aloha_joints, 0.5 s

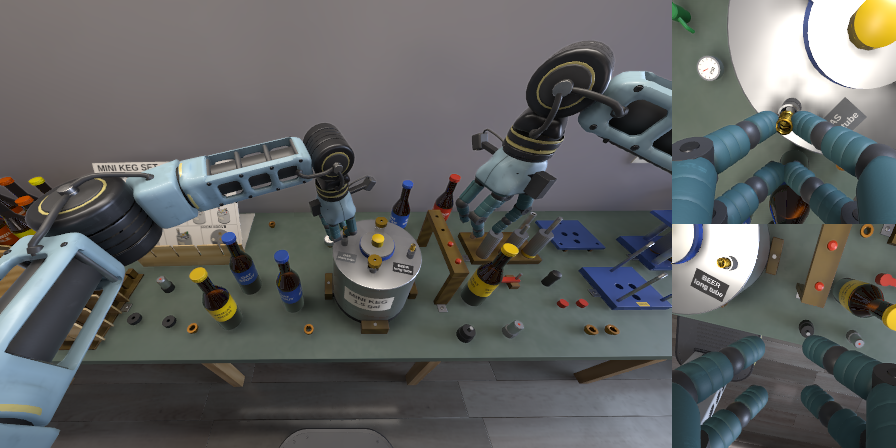R joints 112 61 -91 107 -74 104 -57, 436 -261 1072, 0 0 -100, 27 -96 0, 22, tips 19 -19 131, 19 19 131, -19 19 131, -19 -19 131. L joints 91 16 -87 86 -96 86 -85, 513 -6 966, 16 -8 -98, -89 -44 -11, 6, tips 19 11 131, 19 -11 132, -19 -6 131, -19 7 131. Torso joints 666. Base. Head 0 45. Camera 135 -1 1368, 70 0 -71, 0 -100 0
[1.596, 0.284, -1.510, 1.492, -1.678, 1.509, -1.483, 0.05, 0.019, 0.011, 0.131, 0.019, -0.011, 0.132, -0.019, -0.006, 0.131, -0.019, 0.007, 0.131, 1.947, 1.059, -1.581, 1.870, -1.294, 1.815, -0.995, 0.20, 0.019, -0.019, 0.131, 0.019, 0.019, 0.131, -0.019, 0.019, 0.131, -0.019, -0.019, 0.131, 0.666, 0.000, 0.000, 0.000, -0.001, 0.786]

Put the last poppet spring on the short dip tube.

[1.566, 0.289, -1.504, 1.462, -1.654, 1.491, -1.525, 0.00, 0.019, 0.007, 0.130, 0.019, -0.002, 0.129, -0.019, 0.000, 0.128, -0.019, 0.002, 0.128, 1.947, 1.060, -1.581, 1.869, -1.294, 1.815, -0.996, 0.20, 0.019, -0.019, 0.131, 0.019, 0.020, 0.131, -0.019, 0.019, 0.131, -0.019, -0.019, 0.131, 0.666, 0.000, 0.000, 0.000, -0.001, 0.786]
